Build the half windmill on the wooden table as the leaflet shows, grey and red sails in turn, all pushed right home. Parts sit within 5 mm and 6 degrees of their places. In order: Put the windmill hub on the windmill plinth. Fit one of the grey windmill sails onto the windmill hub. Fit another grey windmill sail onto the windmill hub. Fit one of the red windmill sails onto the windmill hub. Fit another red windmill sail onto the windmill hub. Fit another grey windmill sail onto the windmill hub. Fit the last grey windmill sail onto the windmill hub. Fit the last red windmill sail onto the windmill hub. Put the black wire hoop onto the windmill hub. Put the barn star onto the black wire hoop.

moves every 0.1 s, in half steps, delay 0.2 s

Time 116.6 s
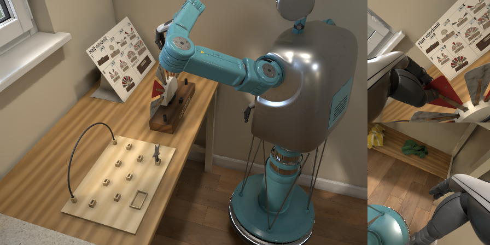C541 R594762557513591462415530543096t515488623i521606624m504606625e680712550 L482652544491600503595509472000t515460624i522450625m505449625e496616464

L500524500
L500524500
L500520500
L500512500
hold
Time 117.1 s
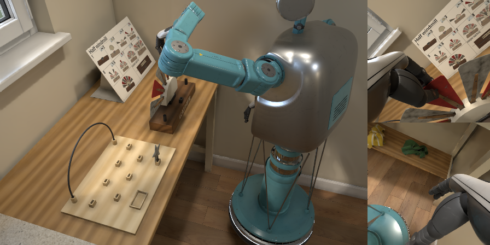C541 R594762557513591462415530543096t515488623i521606624m504606625e680712550 L482658544491600503595509472000t515460624i522450625m505449625e495619464

hold
L500502500496500501500t501492497i499505498m500503498
L500502500494500501500t500500501i500501500m500501500
Lt500501500i500499500m500499500
Lt500501500i500498500m500498500
Lt500501499i500498500m500497500
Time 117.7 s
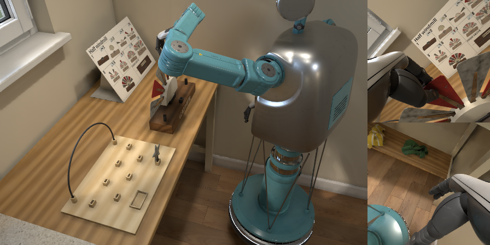C541 R594762557513591462415530543096t515488623i521606624m504606625e680712550 L482658544490600501595510471000t515462625i522449625m505448625e495619465

L500496500t500502500i500497500m500497500
L500482502t500508500i500490500m500491500
L500462500t500507500
L498438490501500504500t500504500
L496422478504500507500m499497500e515472478
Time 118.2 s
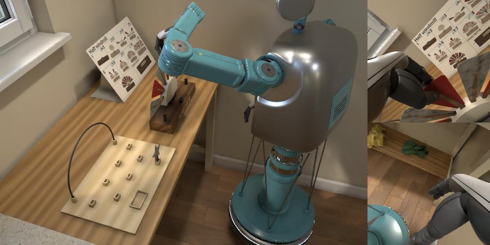C541 R594762557513591462415530543096t515488623i521606624m504606625e680712550 L482656544490600501595509471011t515467624i522442625m505441625e496617465

L501436456506500515500
L507460440505500521500
L509482446505500519500m500500501
L507494463503500512500
L504500483501500506500
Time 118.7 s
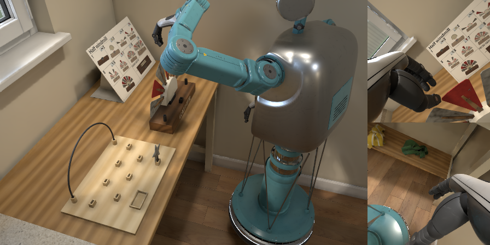C541 R594762557513591462415530543096t515488623i521606624m504606625e680712550 L482641534478597505593522472018t515469624i522437625m504436625e499615454

hold
hold
hold
B497501501
B487505503
B473510506
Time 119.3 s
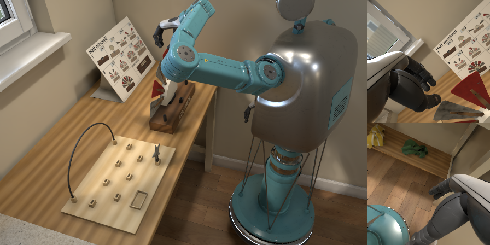C541 R594762557513591462415530543096t515488623i521606624m504606625e680712549 L483641531474596506592526472018t515469624i522437625m504437626e499616451

B460515509
B451518512
B446519513
B446519512
B450518511
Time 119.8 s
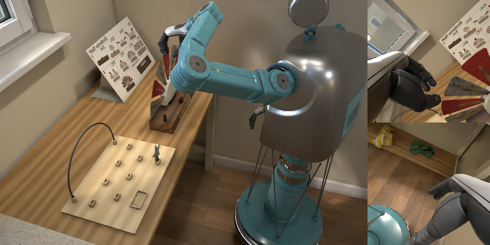C541 R602762538514591462414530541096t515488623i521606624m504606625e689712531 L491641508474596505593526475018t515469624i522437625m504437626e512616426

B459515510
B470511507
B483506504
hold
hold
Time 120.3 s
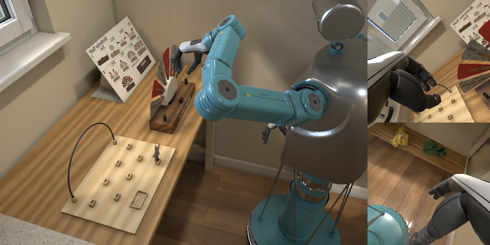C541 R612762515516592463412530538096t515488623i521606624m504606625e698712513 L503641482474596504594526478018t515469624i522437625m504437626e525616403

hold
hold
hold
hold
hold
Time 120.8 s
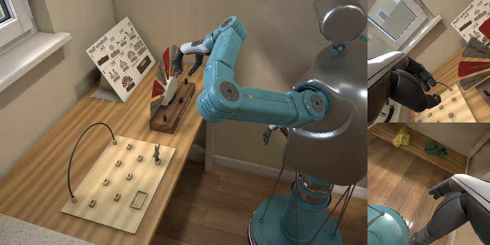C541 R612762515516591463412530537096t515488623i521606624m504606625e698712514 L503641482474596504594526479018t515469624i522437625m504437626e525616404

L486504492501500504500
L470512481503502508500
L445522467504504513500
L423528457505504517500
L412532451506504519500
